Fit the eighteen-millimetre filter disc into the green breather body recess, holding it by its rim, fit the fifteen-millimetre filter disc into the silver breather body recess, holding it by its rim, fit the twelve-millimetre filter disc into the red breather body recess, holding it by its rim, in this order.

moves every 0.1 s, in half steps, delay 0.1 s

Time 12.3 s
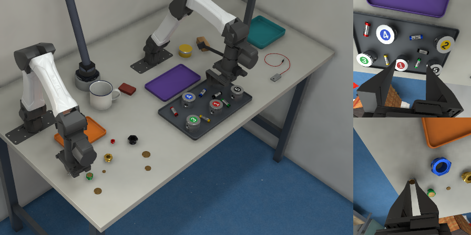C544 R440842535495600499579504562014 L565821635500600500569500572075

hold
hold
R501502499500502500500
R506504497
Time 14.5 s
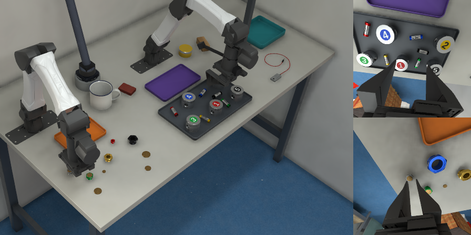C544 R444840535497600497577504564020 L565821635500600500569500572075

R602498523491470489500
R600512520491470489500
R584522516490472490500
R558526508491478492500
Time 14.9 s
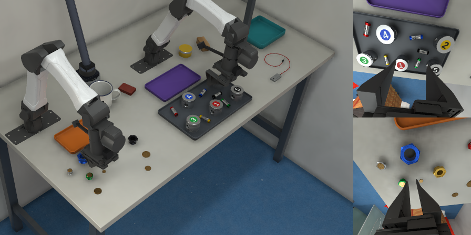C544 R461841538505599491564504577020 L565821635500600500569500572075

R538524503494484494500
R520516499
R507508498499496499500
hold
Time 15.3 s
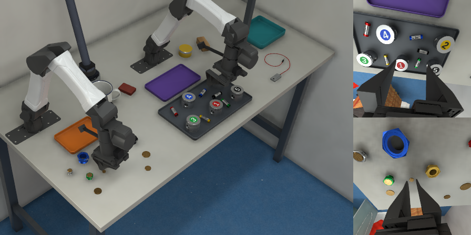C544 R468844539509599489557504582020 L565821635500600500569500572075

hold
R504508496500496500500
R508516491499492501500
R508520491
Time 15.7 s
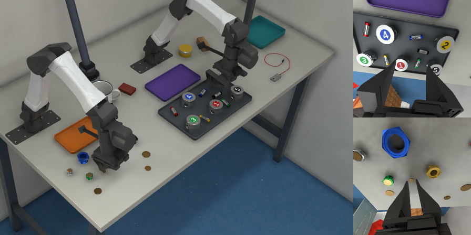C544 R468845538509599489555504583020 L565821635500600500569500572075

R504518493500496500500
R503512497
hold
hold
R501506499499500499487
